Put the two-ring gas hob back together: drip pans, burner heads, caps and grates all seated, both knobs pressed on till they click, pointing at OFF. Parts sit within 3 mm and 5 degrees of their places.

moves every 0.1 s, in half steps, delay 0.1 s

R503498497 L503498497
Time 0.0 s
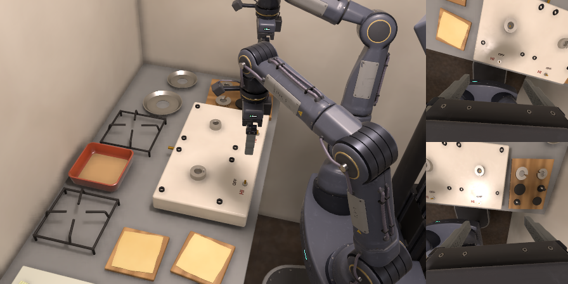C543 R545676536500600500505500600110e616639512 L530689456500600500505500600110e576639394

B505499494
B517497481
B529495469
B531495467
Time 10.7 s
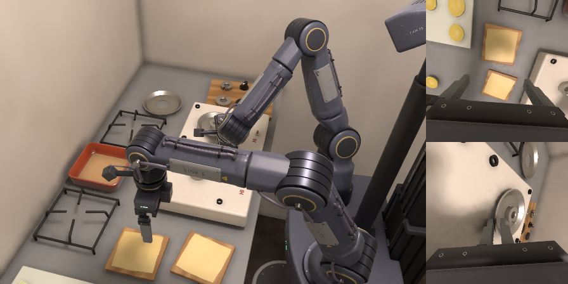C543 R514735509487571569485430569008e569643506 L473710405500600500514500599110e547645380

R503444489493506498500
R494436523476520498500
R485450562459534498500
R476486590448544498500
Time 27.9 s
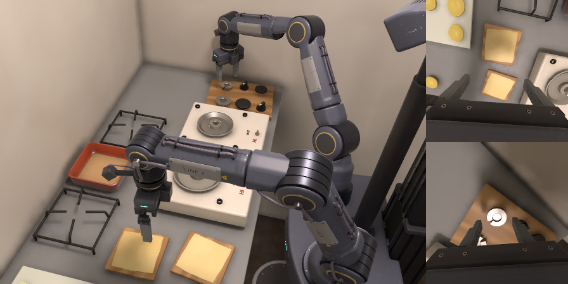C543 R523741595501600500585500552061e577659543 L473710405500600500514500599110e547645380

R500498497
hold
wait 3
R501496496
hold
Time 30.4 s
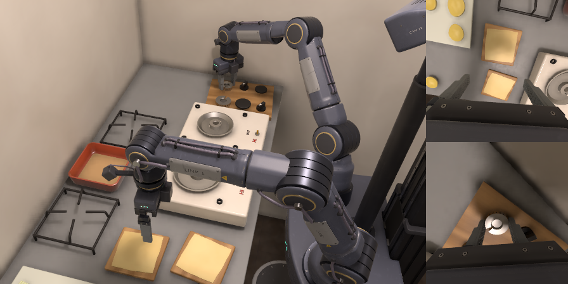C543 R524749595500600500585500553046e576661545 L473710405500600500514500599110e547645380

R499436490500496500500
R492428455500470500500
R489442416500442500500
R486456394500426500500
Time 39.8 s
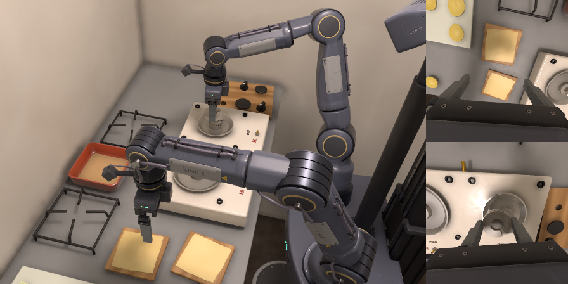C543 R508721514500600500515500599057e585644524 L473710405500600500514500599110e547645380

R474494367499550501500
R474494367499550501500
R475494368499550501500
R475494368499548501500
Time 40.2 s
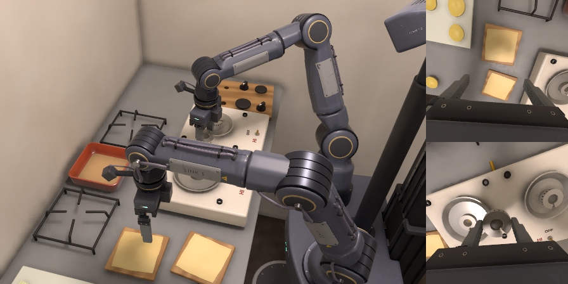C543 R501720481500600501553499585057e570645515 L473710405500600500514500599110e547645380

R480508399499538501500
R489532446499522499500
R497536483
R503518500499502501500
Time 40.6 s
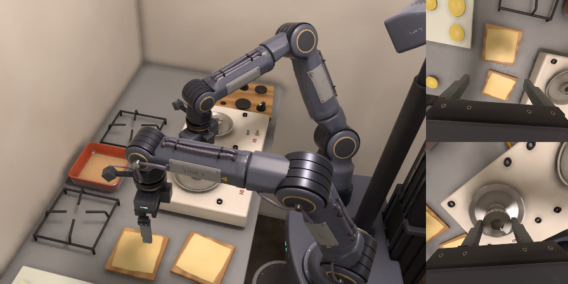C543 R498725467501600500568499574057e562647508 L473710405500600500514500599110e547645380

R503502503
hold
hold
hold
hold
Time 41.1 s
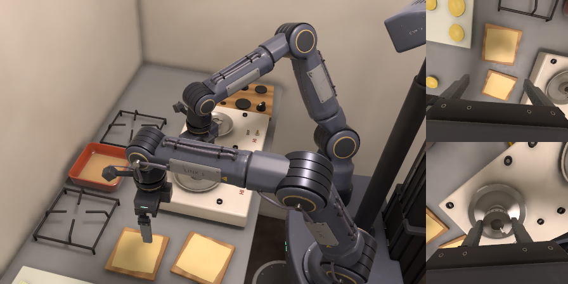C543 R498725467500600500568500573057e562647508 L473710405500600500514500599110e547645380

R503500503
hold
hold
hold
R501510501
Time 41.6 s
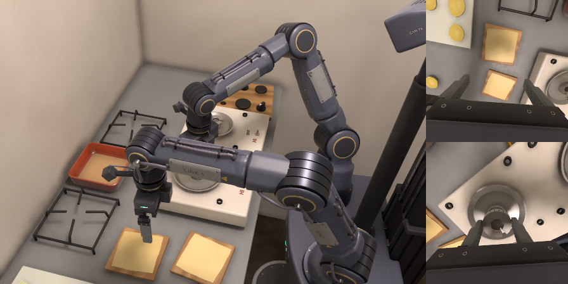C543 R498726468500600500568500573057e562647508 L473710405500600500514500599110e547645380

R501520501
R501524501500498500500
R500520500
R501518501e489508505
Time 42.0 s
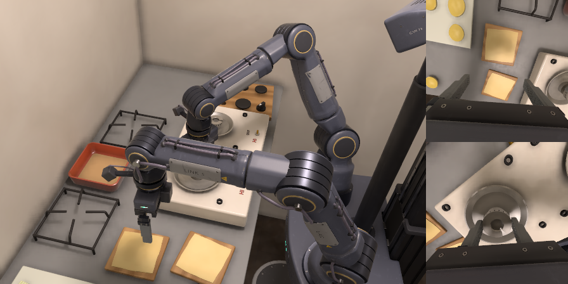C543 R498729468500600500568500574057e561648508 L473710405500600500514500599110e547645380

R501518501
hold
R503502500
hold
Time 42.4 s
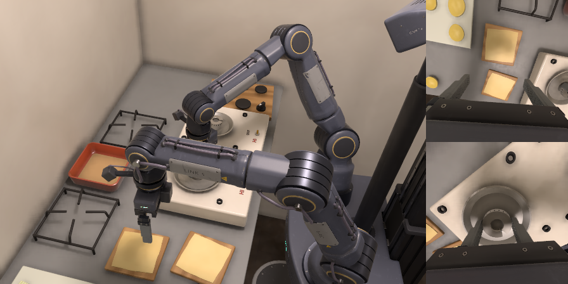C543 R498733468500600500567500574057e560649509 L473710405500600500514500599110e547645380

hold
R503498500
hold
hold
hold
R501498501500500500516
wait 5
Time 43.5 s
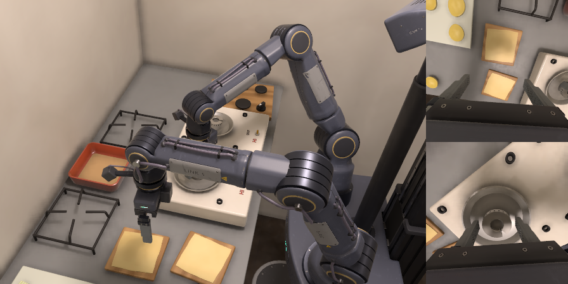C543 R498733468500600500567500574073e560649509 L473710405500600500514500599110e547645380

R503490500
R504464504
R512452524
R530468568
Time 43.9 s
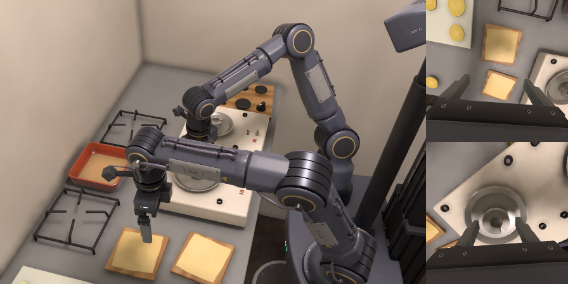C543 R498728469500600500567500574073e561648509 L473710405500600500514500599110e547645380

R546490608500498500500
R551500621
R552502625500498500500
R549500620500496500500
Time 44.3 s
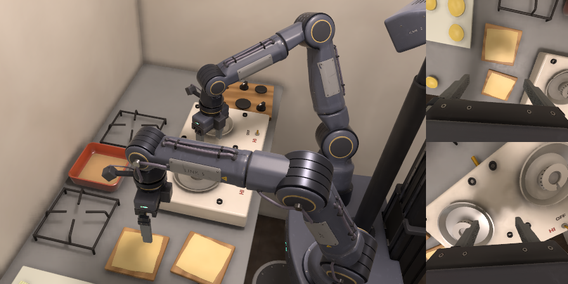C543 R507726491500600500567500575073e576644517 L473710405500600500514500599110e547645380

R549500620
R552500622501498499500
R550500621501496499500
R549502620
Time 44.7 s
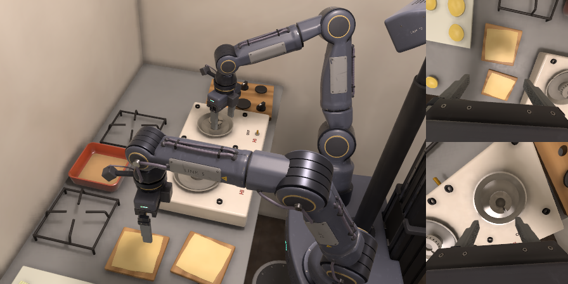C543 R518726518500600500565500576073e591641521 L473710405500600500514500599110e547645380

R549502620501498501500
R549500620501498501500
R550500621501496499500
R550502621501496499500
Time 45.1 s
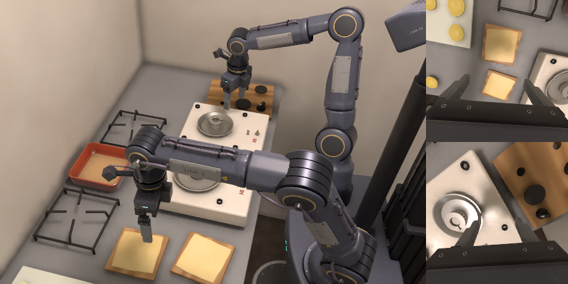C543 R528727544499600500563501577073e598641521 L473710405500600500514500599110e547645380

R548516612
R537544587
R525566557500498500500
R512566527
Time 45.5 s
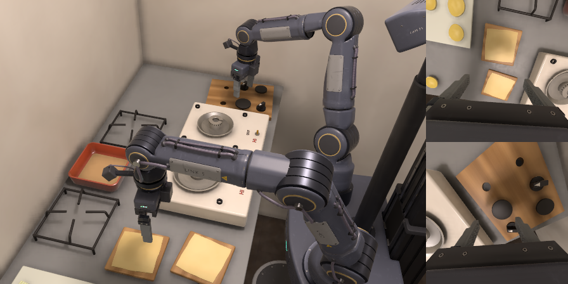C543 R538735567500600499562501579073e595643526 L473710405500600500514500599110e547645380

R506546506
R503522497503500500500
hold
hold
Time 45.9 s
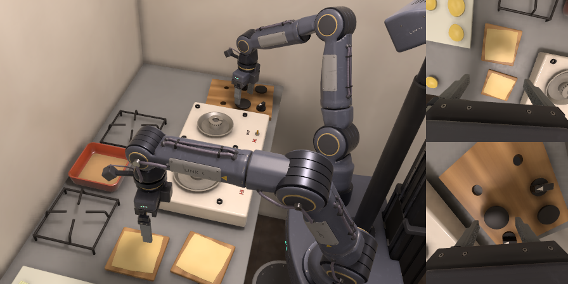C543 R538742568500600500561500579073e593644527 L473710405500600500514500599110e547645380

hold
hold
hold
R500498497
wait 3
R503512497
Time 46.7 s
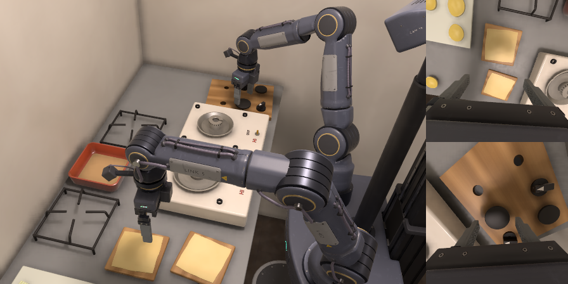C543 R538742568500600500561500579073e593644527 L473710405500600500514500599110e547645380

R503524497
R504528499
R503522500
R503514497
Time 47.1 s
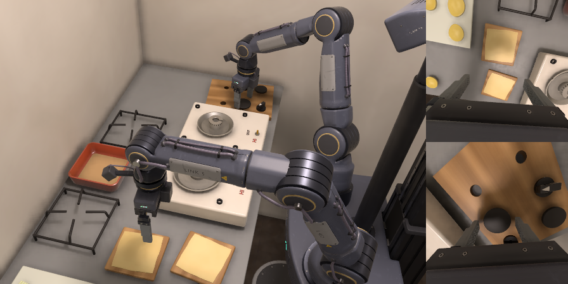C543 R538747567500600500561500579073e591645529 L473710405500600500514500599110e547645380

hold
R501498499
hold
R501498499500502500474
hold
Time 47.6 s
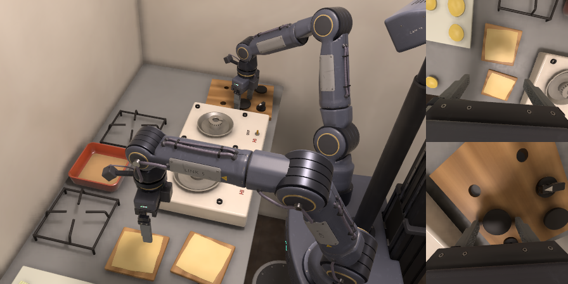C543 R538748567500600500562500579073e591645529 L473710405500600500514500599110e547645380

hold
hold
hold
hold
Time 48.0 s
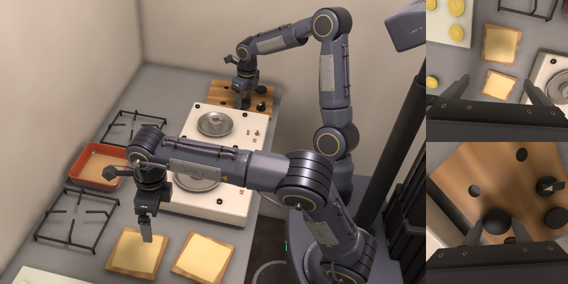C543 R538748567500600500562500578058e591645529 L473710405500600500514500599110e547645380

R501492499
R501468499
R500438494
R491414473
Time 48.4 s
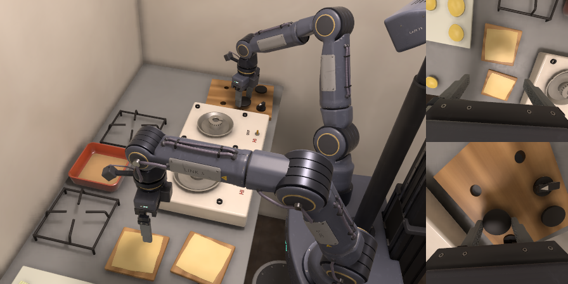C543 R538742567500600500562500578057e593644527 L473710405500600500514500599110e547645380

R480408447
R467430415
R458460388
R454480378
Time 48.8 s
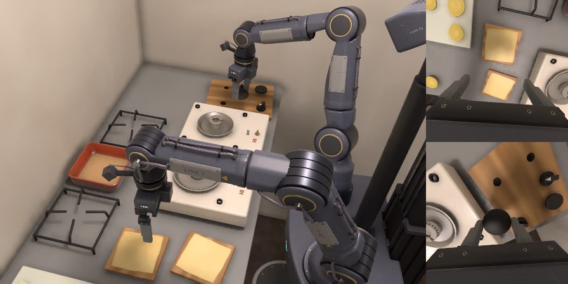C543 R531727550500600500562500578057e599641521 L473710405500600500514500599110e547645380

R451484375
R452486376
R452486373
R454486378
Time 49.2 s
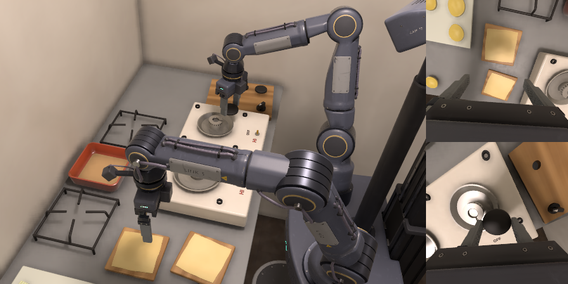C543 R520724523500600501562499578057e595641520 L473710405500600500514500599110e547645380

R454486378e449508502
R452486376
R452486379
R451484375
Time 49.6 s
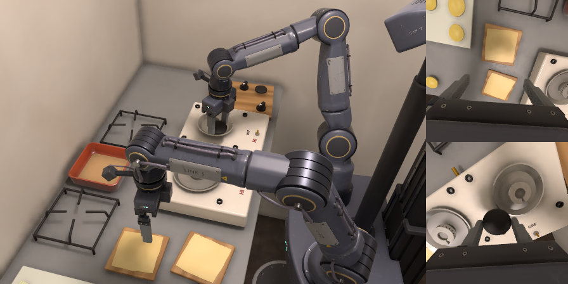C543 R511722500500600500562499578057e586642520 L473710405500600500514500599110e547645380

R451484378
R452486379
R458492388
R474516430
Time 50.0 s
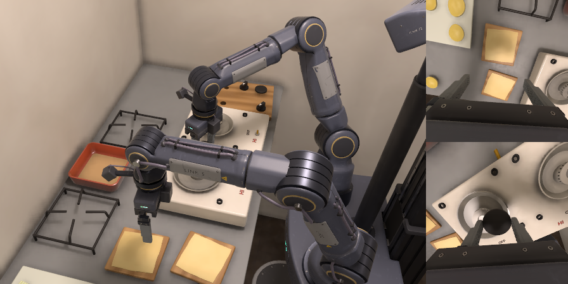C543 R500719474501600500562499578057e569645513 L473710405500600500514500599110e547645380

R491534470
R500526497
R503510503
hold
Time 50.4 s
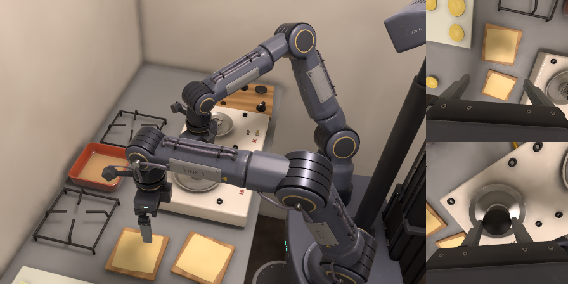C543 R498724467500600500562500578057e562647509 L473710405500600500514500599110e547645380

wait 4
R501498501
hold
hold
R503498500
hold
R503504500
R503516500500498500500
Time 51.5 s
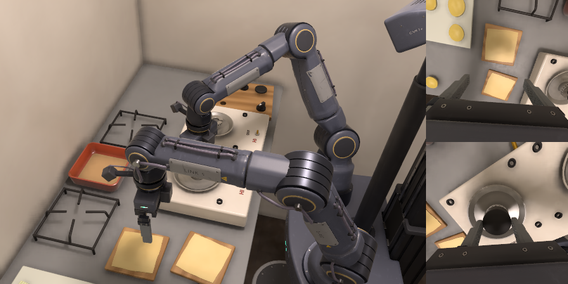C543 R498725467500600500562500578057e562647509 L473710405500600500514500599110e547645380

R503524500
R503524500
R503516500
hold
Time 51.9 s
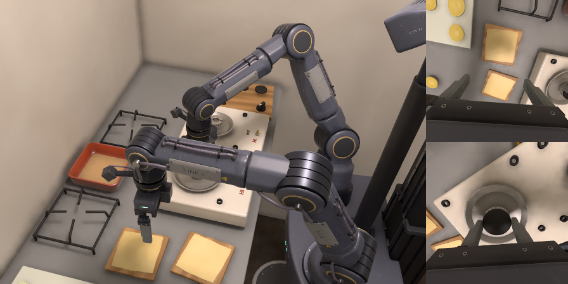C543 R498730467500600500561500579057e561648509 L473710405500600500514500599110e547645380

hold
R503498500
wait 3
R500498500500500500515
hold
hold
R503498500
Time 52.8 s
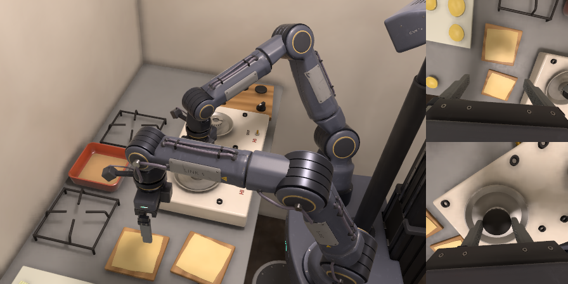C543 R498730467500600500561500579057e561648509 L473710405500600500514500599110e547645380

hold
hold
R503498500
R504476504
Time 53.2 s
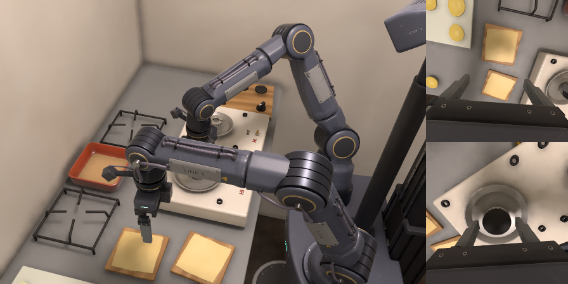C543 R498730467500600500561500579072e561648509 L473710405500600500514500599110e547645380

R508448511
R525452548500496503500
R545480593499492501500
R560502623500490500500
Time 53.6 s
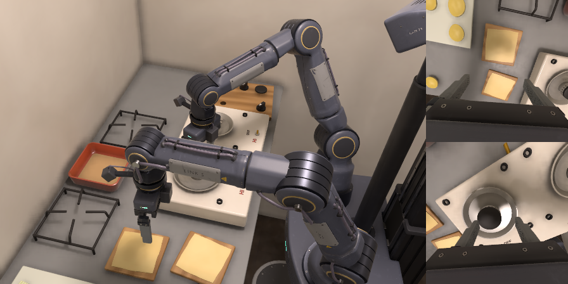C543 R502722475499600500560500580072e566646511 L473710405500600500514500599110e547645380

R562510627500490500500
R562514627501490499500
R562514627501490499500
R562514624500490500500
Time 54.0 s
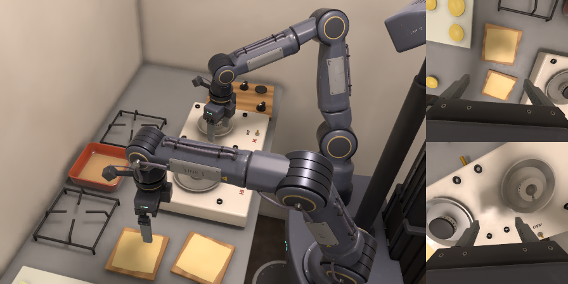C543 R515724502500600500554500584072e585642519 L473710405500600500514500599110e547645380

R562512624500490500500
R560512623501490499500
R560512623501490499500
R562514627500488500500
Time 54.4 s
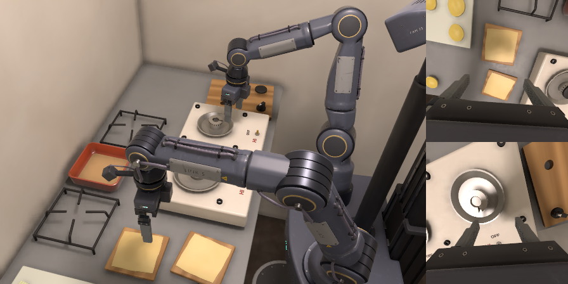C543 R527727529500600500547500588072e599640520 L473710405500600500514500599110e547645380

R560512625500488500500
R560512625503490500500
R560512623503490500500
R563514625501490499500
